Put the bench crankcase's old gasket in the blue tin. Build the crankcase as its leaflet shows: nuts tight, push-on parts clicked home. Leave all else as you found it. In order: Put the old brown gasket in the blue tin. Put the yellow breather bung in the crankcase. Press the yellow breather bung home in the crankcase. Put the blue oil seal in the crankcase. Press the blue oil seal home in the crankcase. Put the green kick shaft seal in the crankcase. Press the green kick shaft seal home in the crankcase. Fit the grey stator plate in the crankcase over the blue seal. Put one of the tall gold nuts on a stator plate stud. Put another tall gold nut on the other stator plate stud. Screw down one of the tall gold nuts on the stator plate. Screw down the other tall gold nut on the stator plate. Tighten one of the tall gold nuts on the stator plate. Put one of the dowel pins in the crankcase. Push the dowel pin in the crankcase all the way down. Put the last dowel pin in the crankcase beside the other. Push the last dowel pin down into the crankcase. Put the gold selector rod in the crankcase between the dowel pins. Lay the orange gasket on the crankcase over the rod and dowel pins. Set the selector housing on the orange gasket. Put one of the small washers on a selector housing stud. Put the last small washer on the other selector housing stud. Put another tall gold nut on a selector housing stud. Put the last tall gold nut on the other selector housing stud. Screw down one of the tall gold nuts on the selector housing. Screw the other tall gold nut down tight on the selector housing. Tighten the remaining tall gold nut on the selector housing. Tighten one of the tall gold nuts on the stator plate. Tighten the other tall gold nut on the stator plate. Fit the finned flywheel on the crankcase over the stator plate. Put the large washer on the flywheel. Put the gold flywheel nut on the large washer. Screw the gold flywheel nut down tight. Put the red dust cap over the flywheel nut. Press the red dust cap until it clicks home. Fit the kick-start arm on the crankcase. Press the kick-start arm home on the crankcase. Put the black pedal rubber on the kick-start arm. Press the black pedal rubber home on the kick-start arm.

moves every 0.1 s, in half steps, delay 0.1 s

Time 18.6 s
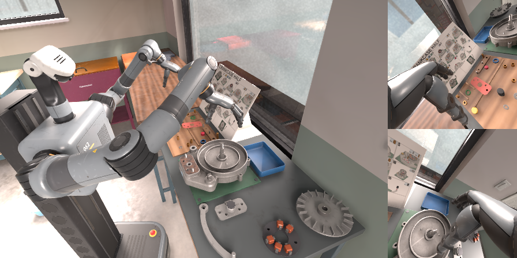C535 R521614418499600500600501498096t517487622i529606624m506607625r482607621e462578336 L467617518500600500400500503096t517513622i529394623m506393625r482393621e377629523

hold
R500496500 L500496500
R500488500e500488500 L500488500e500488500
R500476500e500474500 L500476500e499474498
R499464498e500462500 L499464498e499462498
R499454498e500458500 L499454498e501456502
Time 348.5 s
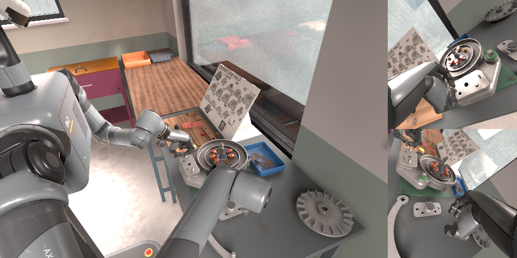C535 R531643347501600500535500594030t517524623i526570625m506570624r487541566e465591258 L479649408499600500412499453000t517464608i525445610m506456567r487459560e387634443

L500508500
hold
hold
L500502500
L500506500499500498500
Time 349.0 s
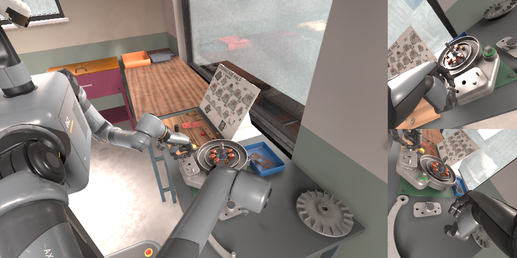C535 R531643347501600499535500594030t517524623i526570625m506570624r487541566e465591258 L479651408499600500412499453000t517464608i525445610m506456567r487459560e387634443

L498508501
L498510504
L499510503
L500508500
L500506500
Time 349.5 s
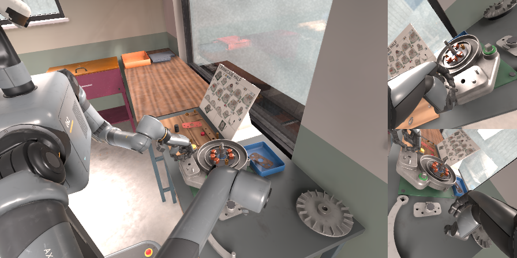C535 R531643347501600499535500594030t517524623i526570625m506570624r487541566e465591258 L479653409499600499412499453000t517464608i525445610m506456567r487459560e385634443

L500508500
L500508500
L500500500t500498499i500503498
hold
hold
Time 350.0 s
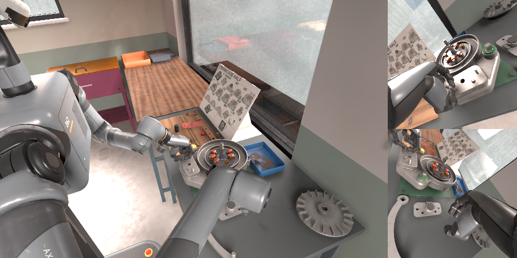C535 R531643347501600499535500594030t517524623i526570625m506570624r487541566e465591258 L479653409499600499412499453000t517464607i525446609m506456567r487459560e385634443

hold
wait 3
Lt500499500i500501500
L498500501t500501500i500499500
hold
Lt500502500i500498500
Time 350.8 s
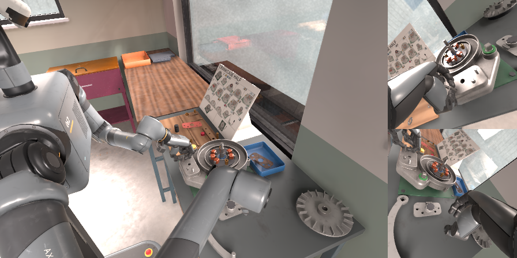C535 R531643347501600499535500594030t517524623i526570625m506570624r487541566e465591258 L479653409499600499412499453000t517465607i525445609m506456567r487459560e385634443

Lt500503500i500498500
Lt500505500i500495500
Li501494500m500500504r500501503
Lm500500506r500501505
Lm500500506r500501505
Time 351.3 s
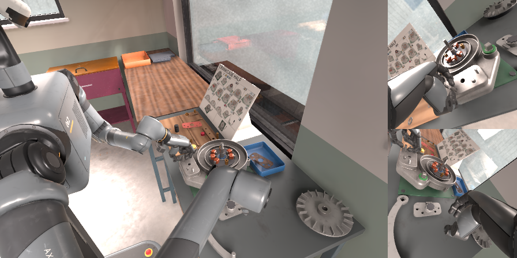C535 R531643347501600499535500594030t517524623i526570625m506570624r487541566e465591258 L479654409499600499412499453006t517470607i525439609m506456569r487459561e385634443

Lt501500500m500500504r500500504
hold
hold
L499488498t500502500i500498500m500500501
L499474498
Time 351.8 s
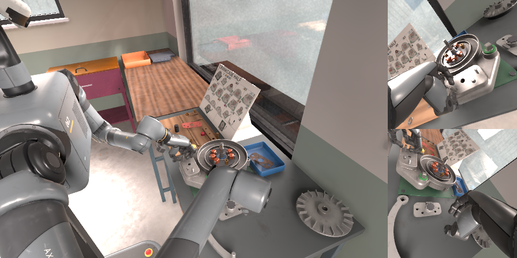C535 R531643347501600499535500594030t517524623i526570625m506570624r487541566e465591258 L479653409499600499412499453007t517470607i525437609m506456574r487459566e385634443

L500464500i500498500
L503462501501498497500
L509474504504498491500
L515490505508500486500
L518500506509500485500
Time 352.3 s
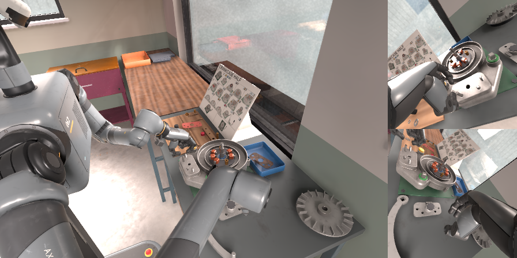C535 R531643347501600500535500594030t517524623i526570625m506570624r487541566e465591258 L481645409506600502412506453010t517472607i526435609m506456575r487459566e387634443

L519502507510500482500
L516502507509500485500
L512504504505500490500
L508508502503500493500
L503510501502500496500
